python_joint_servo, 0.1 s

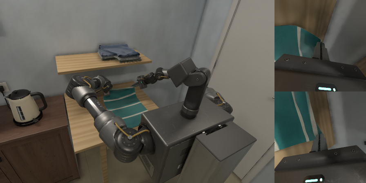R joints 95 26 -107 77 -29 -12 -141, 777 -131 936, 68 37 -63, 68 0 74, 3. L joints 104 21 -121 83 -31 -24 54, 775 146 950, 78 -17 -61, 62 0 79, 3. Torso joints 660. Base. Camera -255 422 1623, 73 -41 -54, -45 -89 7
right.servo_j([1.660, 0.459, -1.863, 1.350, -0.514, -0.216, -2.455])
right.gripper.move(0.003)
left.servo_j([1.822, 0.369, -2.109, 1.444, -0.547, -0.413, 0.941])
left.gripper.move(0.003)
torso.move(0.660)
base.move(0.000, 0.000, 0.000)

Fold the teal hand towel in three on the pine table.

right.servo_j([1.683, 0.476, -1.852, 1.403, -0.581, -0.205, -2.400])
right.gripper.move(0.000)
left.servo_j([1.855, 0.392, -2.113, 1.538, -0.589, -0.442, 0.994])
left.gripper.move(0.001)
